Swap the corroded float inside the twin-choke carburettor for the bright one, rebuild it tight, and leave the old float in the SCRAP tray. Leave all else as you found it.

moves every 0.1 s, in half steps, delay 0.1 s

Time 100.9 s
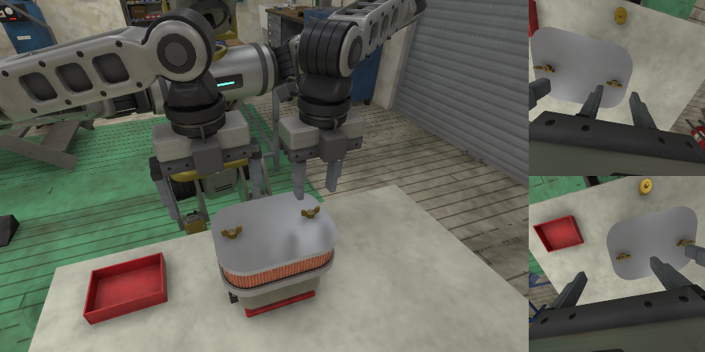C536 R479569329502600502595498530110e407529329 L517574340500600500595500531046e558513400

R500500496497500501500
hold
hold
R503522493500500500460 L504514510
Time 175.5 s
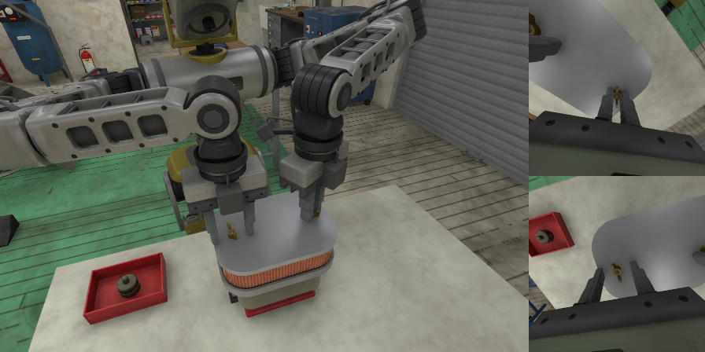C536 R483586329500600500595500530046e412539326 L516586340500600500573500568012e559522396

L500500500500554500500e503506499
L500500500500554500500
L499500502500554500500
L499500502500556500500
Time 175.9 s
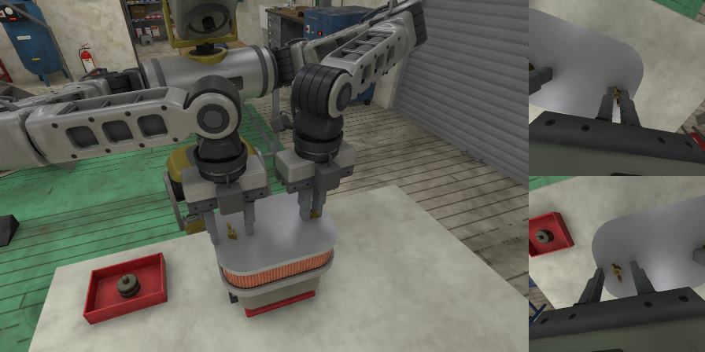C536 R483586329500600500595500530046e412539326 L516586339500600500594500534012e560524396

L500500500500556500500
L500500500500556500500
L502500501500556500500e502504501
L502500501500548500500
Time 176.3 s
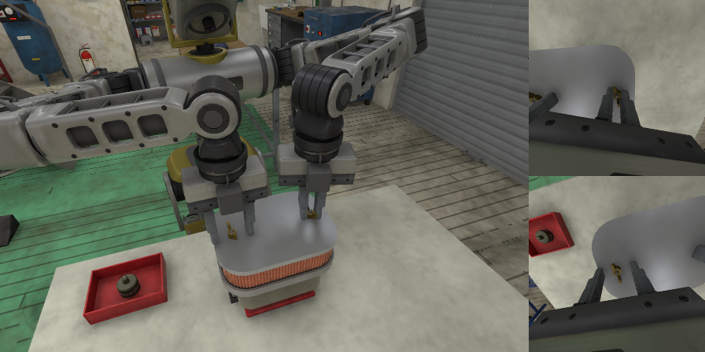C536 R483586329500600500595500530046e412539326 L516586339500600500600500495012e561526396

L502500501500534500500
L502500501500524500500
L502500501500522500500
L502500501500522500500
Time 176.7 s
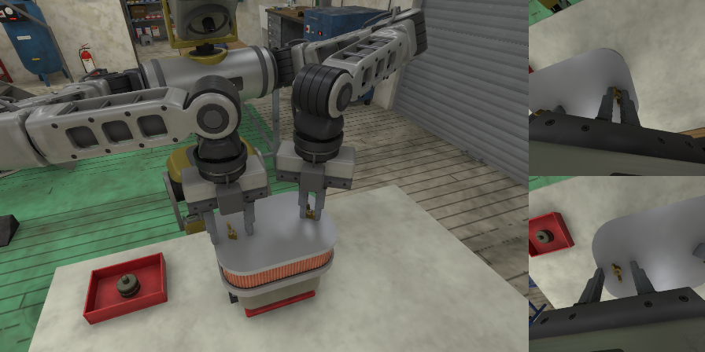C536 R483586329500600500595500530046e411539326 L516586339500600500597500474012e561527396

L500500500500496500500
hold
hold
hold
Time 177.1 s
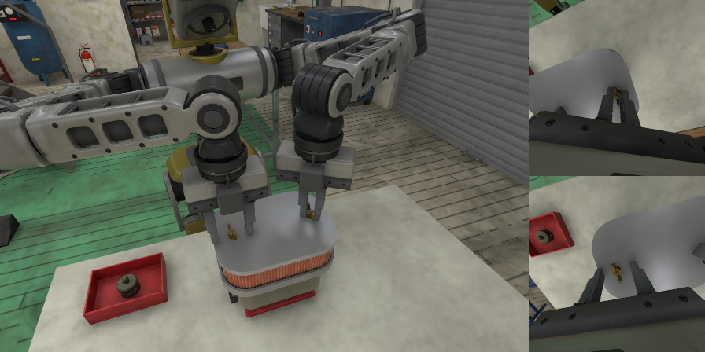C536 R483586329500600500595500530046e412539326 L516586340500600500596500473012e561527396

hold
R500500500500500500460 L500500500500498500533
R500500500500500500460
R500500500500500500469 L500500500500498500500
hold
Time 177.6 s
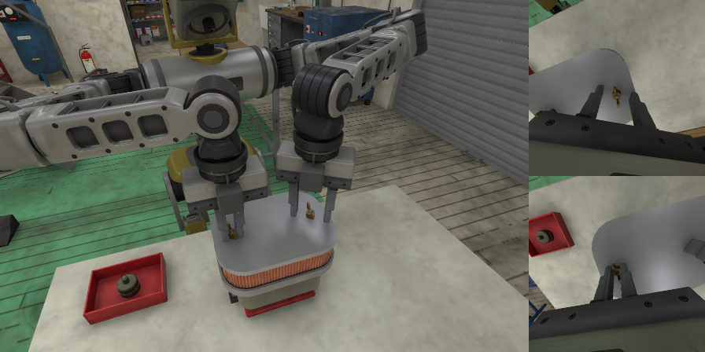C536 R483586329500600500595500530013e412539326 L516586340500600500596500474045e561527396

hold
hold
L500492500
L501468503
R500500500500506500500 L510448508500496500500
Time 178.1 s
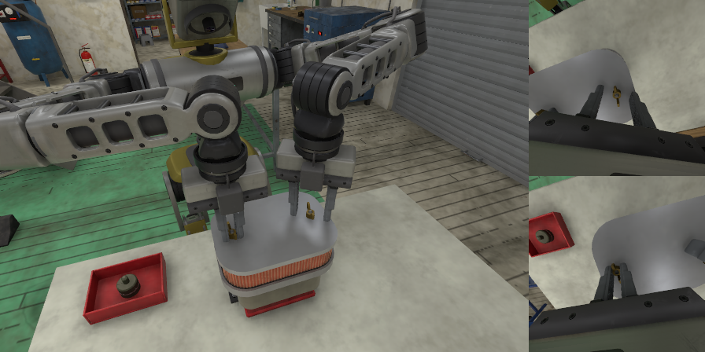C536 R483586329500600500595500530013e412539326 L516584340500600500597500474045e561527396

R500500500500528500500 L524450525500484500500
R500500500500548500500 L536462539500474500500
R500500500500556500500 L544472549500468500500e536480554
R500500500500556500500 L548476555502464501500e539482562
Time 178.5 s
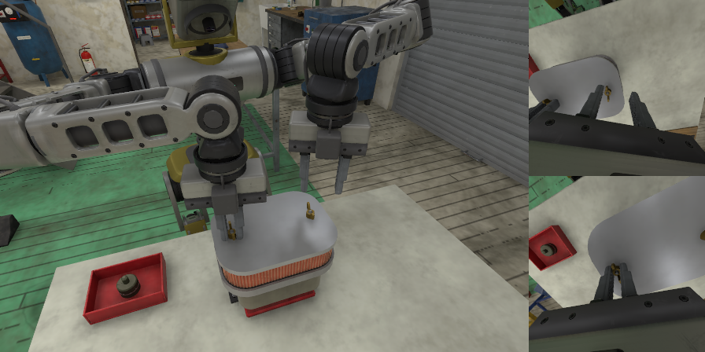C536 R483586329500600500600500506013e412538326 L522575346500600499599500488045e565523402

R500500500500556500500 L550478558502462501500
R500500500500556500500 L550480558501464498500
R500500500500558500500 L550480556501464498500
R500500500500558500500 L546480552502468501500
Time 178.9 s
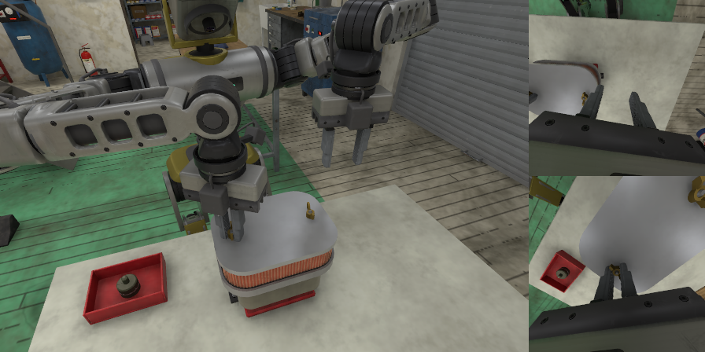C536 R483586329500600500594500466013e411538327 L533570358500600499599500515045e573520415

R500500500500558500500 L534484538502476501500
R500500500500554500500 L520490524501484498500
R500500500500540500500 L509496510
R500500500499528502500e499490502 L503500503
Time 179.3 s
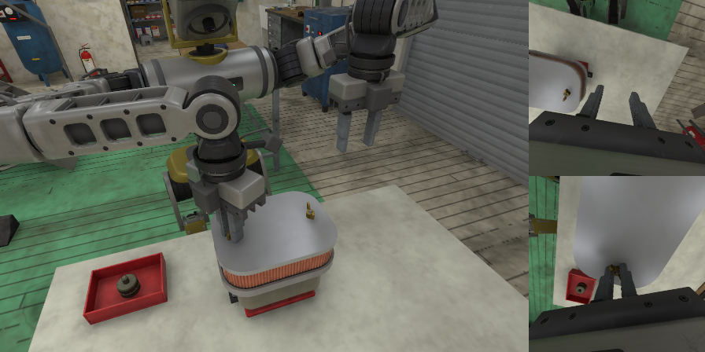C536 R483586329500600500574500433013e411537327 L539567366500600500595500532045e578520425

R500500500499522502500
R500500500500522500500
R500500500500522500500
R500500500500522500500
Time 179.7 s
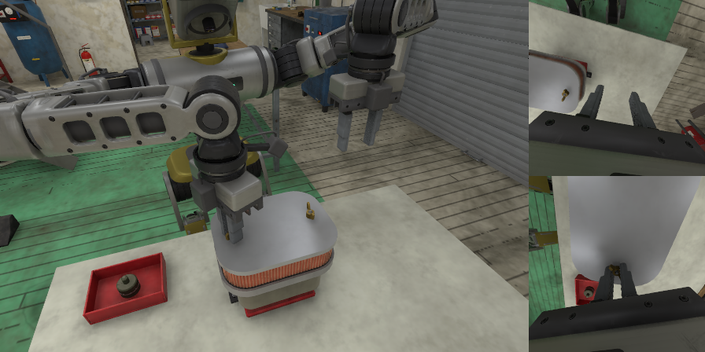C536 R483586329500600500564500423013e411536327 L539567366500600500595500531045e578520426

R500500500500522500500
R500500500500524500500
R500500500500524500500
R500500500500524500500
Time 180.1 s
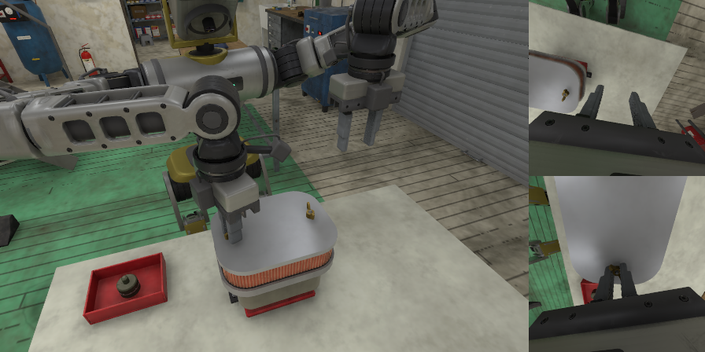C536 R483586329500600500553500415013e411535327 L539567366500600500595500531045e578520426

R500500500500498500500
hold
hold
hold
